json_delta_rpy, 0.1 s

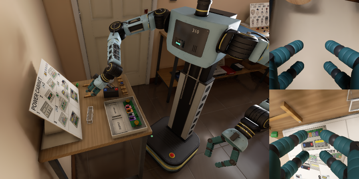R 567 -284 99, 48 -49 -73, 71 70 0, 16, tips 18 -16 131, 19 16 131, -19 16 131, -19 -16 131. L 422 411 151, 76 -13 -64, 17 98 0, 30, tips 19 23 131, 19 -23 131, -19 -24 131, -19 23 131. Base. Camera 854 450 733, -50 -58 -64, -77 64 2

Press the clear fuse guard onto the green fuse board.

{"base": {"forward": 4.1, "left": -10.8, "turn_left": 2.9}}
